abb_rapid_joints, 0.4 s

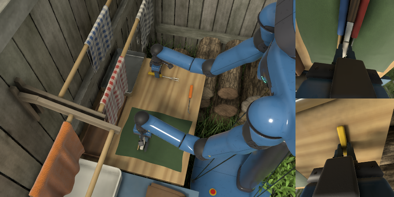R joints 13 27 65 0 -93 -10, 585 -329 16, 0 0 -100, -4 -100 0, 17. L joints -13 19 80 0 -99 -78, 542 114 29, 0 0 -100, -100 0 0, 17. Torso joints 704. Base. Camera 289 687 1423, 19 -50 -85, -96 -28 -5
T_ROB_R: MoveAbsJ [12.6,27.3,65.2,-0.1,-92.6,-10.3], vmax, fine, tool0;
T_ROB_R: g_MoveTo 16.8;
T_ROB_L: MoveAbsJ [-12.5,19.1,80.4,-0.2,-99.5,-77.7], vmax, fine, tool0;
T_ROB_L: g_MoveTo 16.8;
Set_torso [703.9];
Set_base [0.0,0.0,0.0];

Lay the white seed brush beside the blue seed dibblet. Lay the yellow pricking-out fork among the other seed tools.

T_ROB_R: g_MoveTo 0.0;
T_ROB_L: MoveAbsJ [-12.5,19.1,80.2,-0.2,-99.4,-77.7], vmax, fine, tool0;
T_ROB_L: g_MoveTo 27.8;
Set_base [0.0,0.1,0.0];
